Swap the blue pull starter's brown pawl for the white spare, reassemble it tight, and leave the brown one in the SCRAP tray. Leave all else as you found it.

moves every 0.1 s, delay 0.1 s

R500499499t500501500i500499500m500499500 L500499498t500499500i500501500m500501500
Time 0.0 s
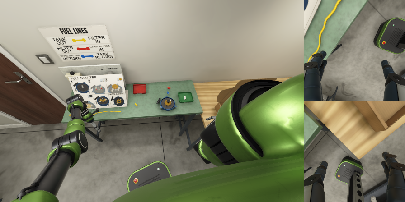C558 R624717334501600501583500445126t500425646i512574647m488574647e566654277 L392717338500600501560501420126t500575645i512426647m488426647e416632278 E476557

R496486501500498501500t500509500i500491500m500491500 L495502492502493500500t500491500i500509500m500509500
R491465505500496502500t500512500i500488500m500488500 L488506481505483500500t500488500i500512500m500512500
R475454507502493501500t500511500i500489500m500489500 L481509466508472500500t500489500i500511500m500511500
R455456506504491500500t500510499i500490499m500490499 L478507451510464500500t500489500i500511500m500511500
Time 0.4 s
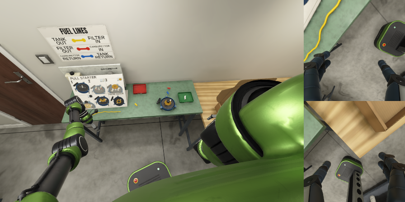C558 R622709335500600501585501448108t500436646i512562647m488562647e565654276 L389718334499600505571504430109t500564646i512438647m488438647e416637270 E476557

R436469505507489497500t500511500i500489500m500489500 L477503440511459500500t500489500i500511500m500511500
R426481504509487495500t500511500i500489500m500489500 L478497433511457499500t500489500i500511500m500511500
R421491504510487494500t500512500i500488500m500488500 L479493431510456499500t500489500i500511500m500511500
R420497505511487494500t500511500i500489500m500489500 L481490430510456499500t500489500i500511500m500511500
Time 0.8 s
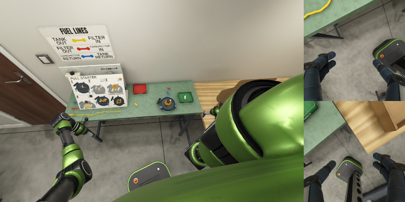C557 R604702338503600508591500458086t500448646i512551647m488551647e555656271 L383719318496599515593509465087t500553646i512449647m488449647e420649251 E476557

R420499505510487495500t500511500i500489500m500489500 L483488430510456499500t500489500i500511500m500511500
R421500505509487497500t500511500i500488500m500488500 L484488431510456500500t500489500i500511500m500511500
R421500503507487499500t500512500i500488500m500488500 L485488433510455501500t500489500i500512500m500512500
R422500502504487501500t500512500i500488500m500488500 L486488434510455501500t500488500i500512500m500512500
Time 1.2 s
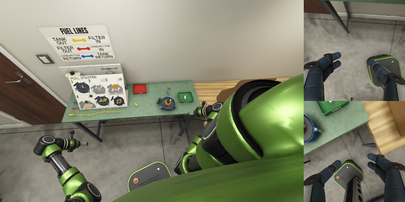C557 R578701341508598519596498471059t500461646i512537647m488537647e541657258 L377715296487597522598510515061t500539646i512462647m488462647e432656230 E476557

R422500500502487503500t500507499i500495499m500495499 L487488435510455502500t500488500i500512500m500512500
R422500499500488504500t500522493i500482496m500482496 L489487436510456502500t500491500
R422500496499488505500t500508498i500494499m500494499 L491487440509458503500t500486496i500511497m500511497
R422500493499488505500t500520493i500484496m500484496 L493487445508462503500t500496500i500504500m500504500
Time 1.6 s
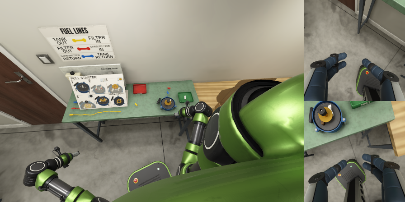C557 R552701342503598522599500485027t500479643i512523645m488523645e539656247 L371711276475594523579506561035t500526646i512474647m488474647e449657218 E476557

R422500490499488505500t500491504i500506502m500506502 L496490458506471503500t500488497i500509498m500509498
R422500487499488505500t500489504 L498494474t500476490i500519494m500519494
R422500484499488505500 L499497489502492502500t500495499i500504499m500504499
R423500481499488505500 Lt500510503i500494502m500494502
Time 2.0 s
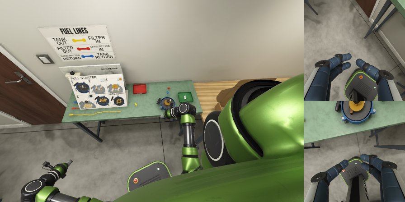C557 R526701339496598520600504498033t500475645i512525646m488525646e544655242 L369708263466592521557503582001t500507640i512489643m488489643e461656215 E476557

R424500477498488505500 L500500499
R425500474498488505500 Lt500510503
R426500472498488505500
R427500470499488504500
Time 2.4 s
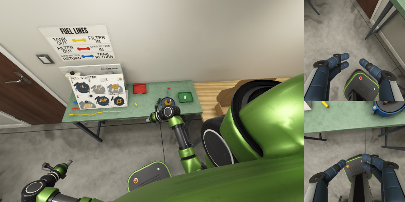C557 R502701332490598518599508512038t500472646i512527647m488527647e552655242 L369708262465591520555503583025t500521645i512480646m488480646e463655215 E476557

R428500468499487504500
R428500466499487504500
R429500464499486505500
R429500463499486505500
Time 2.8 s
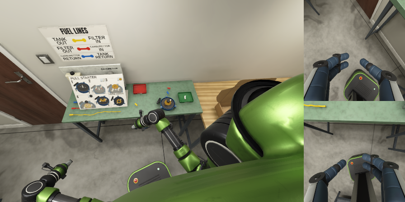C557 R478701322484598515596512525038t500472646i512527647m488527647e556656249 L369708262465591520555503583026t500522645i512479646m488479646e463655215 E476557

R430500462499485507500
R430500462499485508500
R430500462499485510500
R431500462501485511500
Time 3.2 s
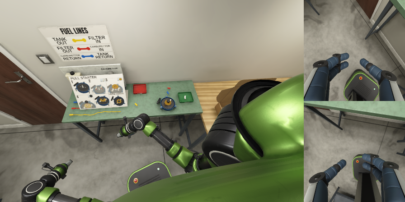C557 R452701309474596511589519542038t500472646i512527647m488527647e551657259 L369708262465591520555503583026t500522645i512479646m488479646e463655215 E476557

R431501462502485513500
R431501462504485514500
R433504463505487514500
R436507466506489514500
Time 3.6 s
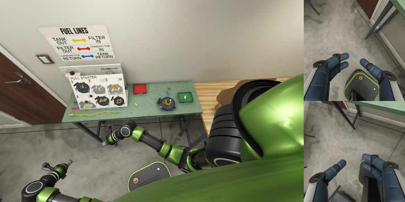C557 R432701299462592509579527555038t500472646i512527647m488527647e546657264 L370708262465591520555503583026t500522645i512479646m488479646e463655215 E476557

R450508474505492511500
R470506484
hold
hold
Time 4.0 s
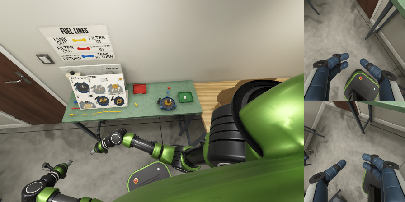C557 R417704291452587510571532563038t500472646i512527647m488527647e538657267 L370708262465591520555503583026t500522645i512479646m488479646e464655215 E476557

hold
hold
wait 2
R501499499 L501499499
hold
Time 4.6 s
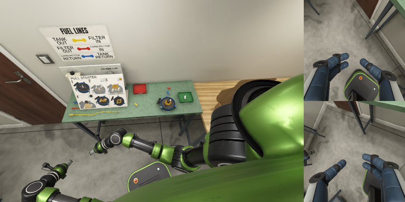C557 R416704291451586510570532563038t500472646i512527647m488527647e537657267 L370708262465591520555503583026t500522645i512479646m488479646e463655215 E476557

L502499499
L502499499
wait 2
B500500499
B503498494
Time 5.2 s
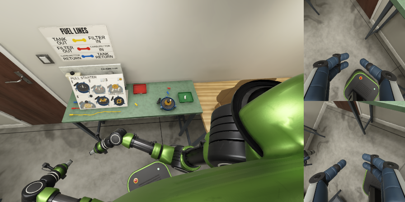C557 R416704291451586510570532563038t500472646i512527647m488527647e537657267 L370708262465591520555503583026t500522645i512479646m488479646e463655215 E476557

B507495484
B512491473
L502499502499500500500 B516487463
B520484453
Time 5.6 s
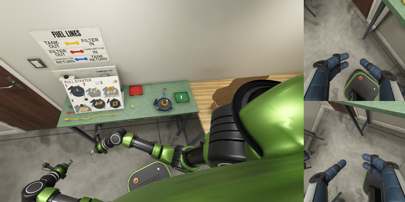C557 R417704291451586511570532564038t500472646i512527647m488527647e537657268 L370708263465591521555502583026t500522645i512479646m488479646e464655215 E476557

B523481444
B526478437
B529475431
B531474425
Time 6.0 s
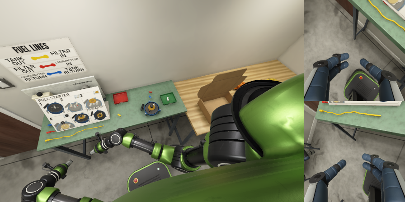C557 R417704291451587510570532563038t500472646i512527647m488527647e536657266 L370708262465592520556503583026t500522645i512479646m488479646e464655212 E476557

B532472421
B533471419
B533471419
B532472420
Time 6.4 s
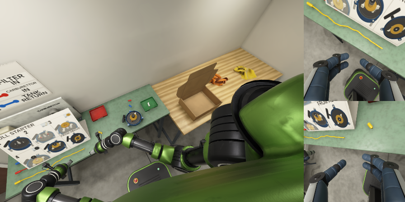C557 R417704291451587510570533563038t500472646i512527647m488527647e538657266 L370708262465592520555503583026t500522645i512479646m488479646e464655215 E476557

B531473423
B530475427
B528477433
B525479439
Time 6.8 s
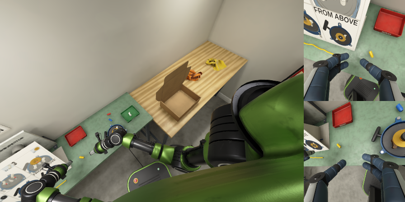C557 R416704290451586510570533563038t500472646i512527647m488527647e536657265 L370708262465592520555503583026t500522645i512479646m488479646e463655212 E476557

B522482447
B519485456
B515488466
B510492476
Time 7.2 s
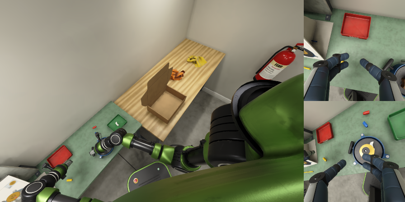C558 R416704290451586510570533563038t500472646i512527647m488527647e537657266 L370708261465592520555503583026t500522645i512479646m488479646e463655214 E476557

B505496487
hold
hold
hold
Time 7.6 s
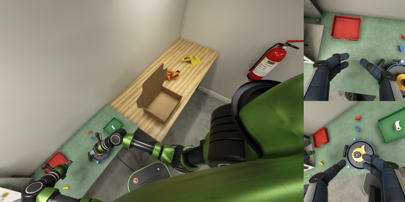C557 R416704290451586510570533563038t500472646i512527647m488527647e537657266 L370708262465591520555503583026t500522645i512479646m488479646e463655215 E476557

hold
hold
hold
hold
